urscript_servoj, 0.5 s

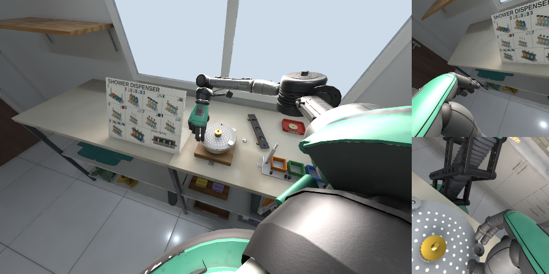R joints 81 49 -92 70 120 -93 -114, 456 -266 110, 0 -1 -100, -69 73 -1, 32, tips 15 23 124, 24 70 125, 6 70 125, -10 40 66, -21 39 59. L joints 91 66 -54 132 80 -100 60, 380 196 391, 0 0 -100, -100 0 0, 96, tips 15 12 123, 21 -106 124, 4 -106 125, -13 -107 122, -28 -104 102. Torso joints 356. Base. Head -32 45. Camera 82 -44 554, 58 -37 -72, -53 -85 2
servoj([1.4122, 0.8488, -1.6128, 1.2198, 2.0996, -1.6182, -1.9979]) # right
rq_move(170) # right
set_thumb([0.015, 0.023, 0.124]) # right
set_index([0.024, 0.070, 0.125]) # right
set_middle([0.006, 0.070, 0.125]) # right
set_ring([-0.010, 0.040, 0.066]) # right
set_little([-0.021, 0.039, 0.059]) # right
servoj([1.5855, 1.1578, -0.9443, 2.3098, 1.3885, -1.7419, 1.0555]) # left
rq_move(0) # left
set_thumb([0.015, 0.012, 0.123]) # left
set_index([0.021, -0.106, 0.124]) # left
set_middle([0.004, -0.106, 0.125]) # left
set_ring([-0.013, -0.107, 0.122]) # left
set_little([-0.028, -0.104, 0.102]) # left
set_torso([0.356])
set_base([0.000, 0.000, 0.0000])
set_head([-0.5565, 0.7847])

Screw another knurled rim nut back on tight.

servoj([1.4125, 0.8481, -1.6134, 1.2197, 2.0982, -1.6178, -1.9957]) # right
rq_move(194) # right
set_thumb([0.015, 0.027, 0.124]) # right
set_index([0.024, 0.066, 0.125]) # right
set_middle([0.006, 0.064, 0.125]) # right
set_base([0.000, 0.000, -0.0004])
